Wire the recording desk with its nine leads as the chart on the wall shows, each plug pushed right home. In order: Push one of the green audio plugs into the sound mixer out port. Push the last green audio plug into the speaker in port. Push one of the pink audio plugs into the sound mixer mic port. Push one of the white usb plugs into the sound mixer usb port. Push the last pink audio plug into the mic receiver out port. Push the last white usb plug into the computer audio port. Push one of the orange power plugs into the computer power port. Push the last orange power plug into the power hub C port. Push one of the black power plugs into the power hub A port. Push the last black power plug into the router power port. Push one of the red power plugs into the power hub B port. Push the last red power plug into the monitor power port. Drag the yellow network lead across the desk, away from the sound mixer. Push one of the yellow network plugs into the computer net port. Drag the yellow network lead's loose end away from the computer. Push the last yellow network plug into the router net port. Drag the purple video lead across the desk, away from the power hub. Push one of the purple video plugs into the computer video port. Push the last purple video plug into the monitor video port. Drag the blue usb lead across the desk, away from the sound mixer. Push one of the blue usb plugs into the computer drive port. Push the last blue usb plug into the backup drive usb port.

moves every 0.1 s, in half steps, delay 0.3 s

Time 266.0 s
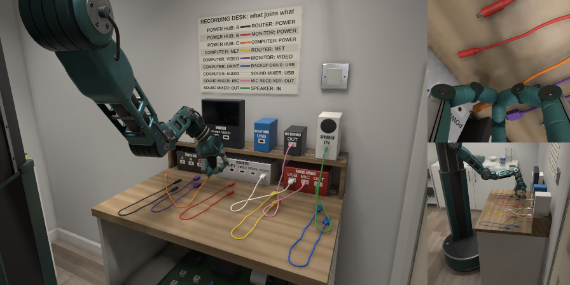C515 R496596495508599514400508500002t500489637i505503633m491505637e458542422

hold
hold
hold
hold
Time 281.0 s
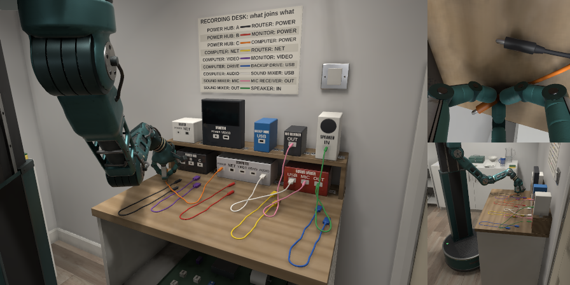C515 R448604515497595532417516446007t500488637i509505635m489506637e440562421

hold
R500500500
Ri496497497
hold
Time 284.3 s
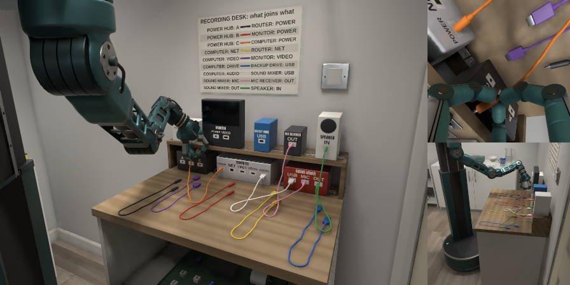C515 R478584517515595527401516499007t500488637i509505635m489506638e448545437

R498482499t500508494i494496496
R500488500t500509494m512493491
hold
hold
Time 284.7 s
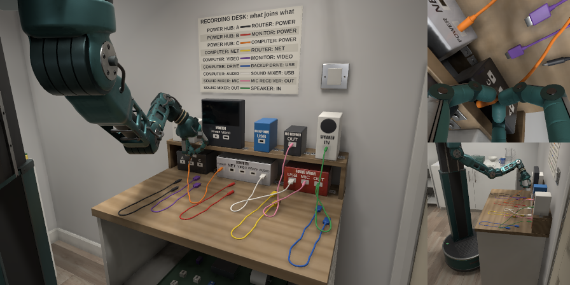C515 R477581517515595527401516499006t500487638i507504633m489507639e448545437

hold
R502498501
R497502493
R491510483
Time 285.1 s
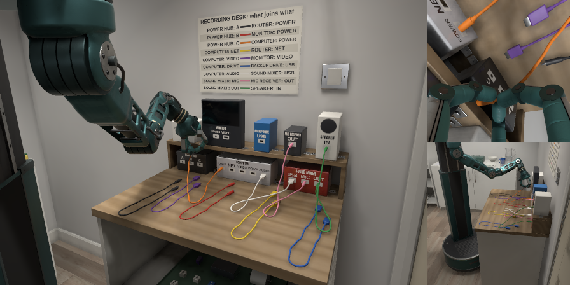C515 R477580516515595526401516499005t500488638i506504632m489506639e448545437

R484514472501500503500
R482518464499500506500t500506496i499499501m508495494
R486526468493498516500t500504497i501500502m506497495
R493536477489496526500
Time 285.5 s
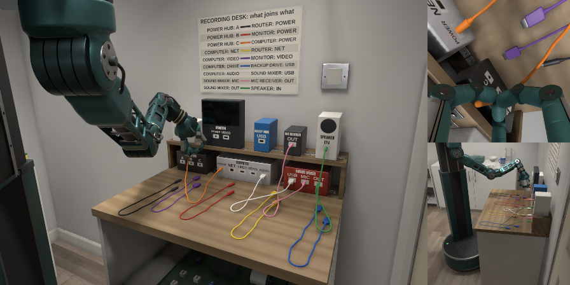C515 R476581514515595527401516499002t500489637i505503631m491505638e448547436

R499542486486494531500i500500501
R498546487486494531500i500500501
R500540493489494531500i499500501
R503538499491496527500m506497496
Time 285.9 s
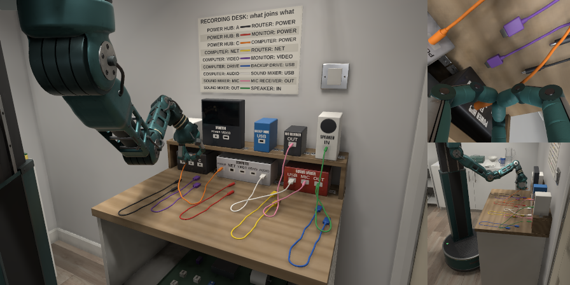C515 R473588508499598521400500496002t500489637i506503633m491505638e450551432

R511534513494498518500
R515526525
R511514521t500505497
hold
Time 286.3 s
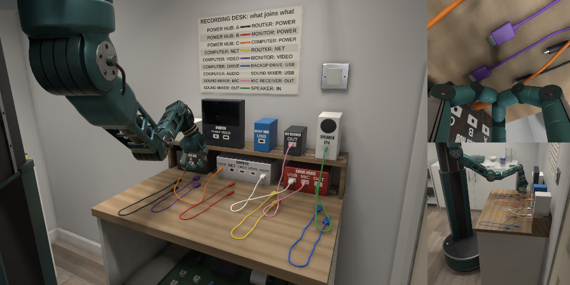C515 R473596507481597514402482494002t500489637i505503633m491505638e455548434

hold
hold
R500500500
hold
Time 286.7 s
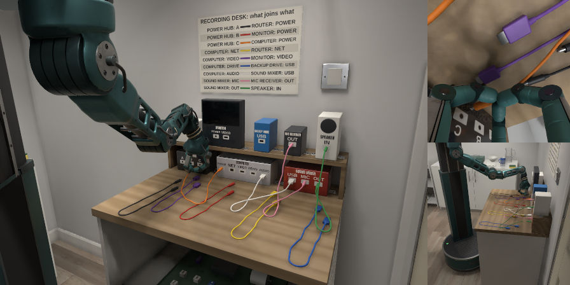C515 R475598511480597514402481494002t500489637i505503633m491505638e457544437

R501500503503502499500
R503498507507506497500
R504496509510508494500
R504494512511510493500
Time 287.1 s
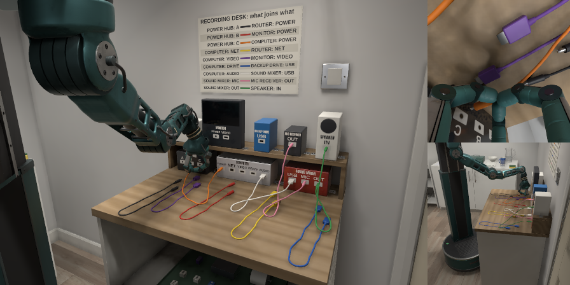C515 R475599511480597515402481494002t500489637i505503633m491505638e457544437

R504498509510508494500
R504500509
R503500507501502498500
R503498507
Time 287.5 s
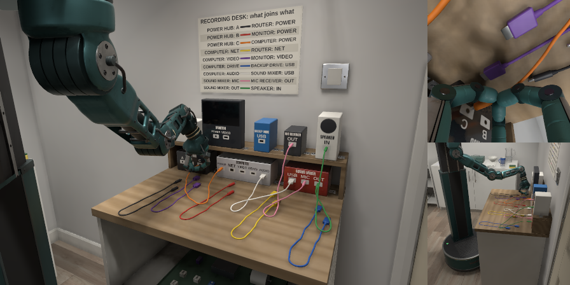C515 R476598513485596523401485499002t500489637i505503633m491505638e456546435

R502500504
Rm507496495
hold
hold
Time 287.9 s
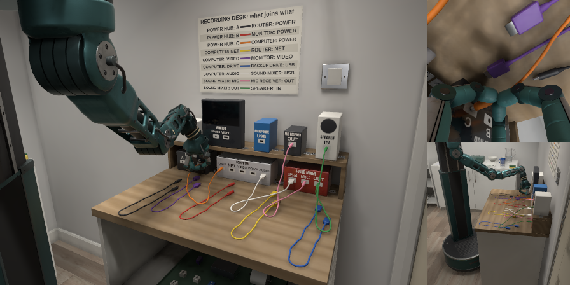C515 R476598514486596523401486500002t500490637i506503633m491505638e456545436

R502498504
R504498505
R504496505
R505496508
hold
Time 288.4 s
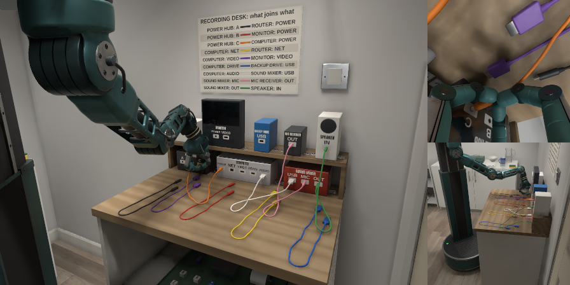C515 R476598514486596523401486500002t500489637i506503633m491505638e456545436

R504496505
hold
hold
R505498508
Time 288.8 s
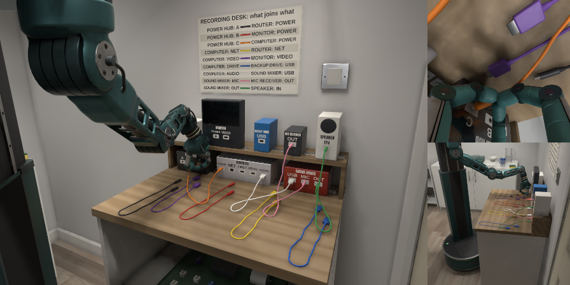C515 R477598515486596523401486500002t500490637i506503633m491505638e456544437

R507496509
R509494512
R509494512
hold
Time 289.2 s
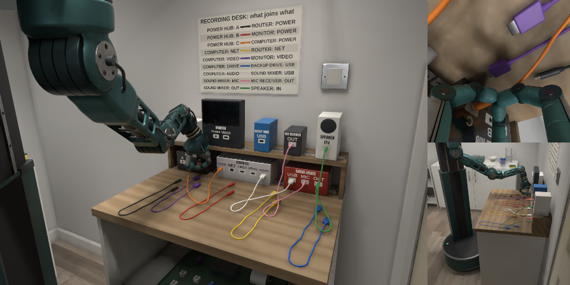C515 R477598515486596523401486500002t500490637i506503633m491505638e456544437

hold
R509496512
R510496515
R510494518
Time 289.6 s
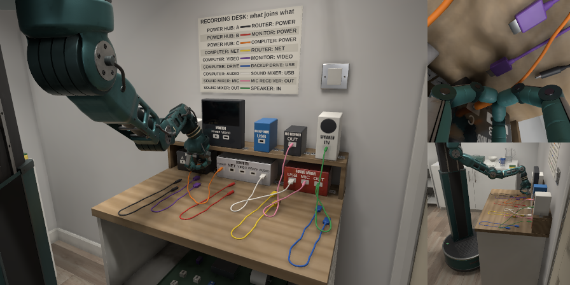C515 R477597515486596523401486500001t500490637i506503633m491505638e457543437

R512494519
R512496519
R509502512
R507498511
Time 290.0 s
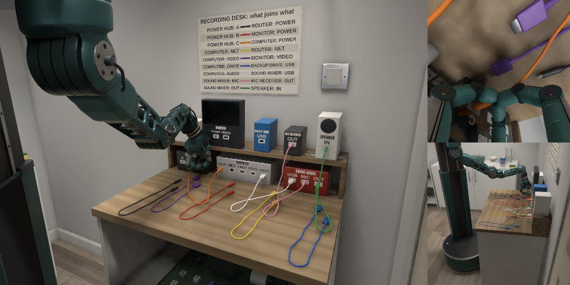C515 R478597516486596523401486500001t500490637i506503633m491505638e457541438

hold
R507496511
hold
hold
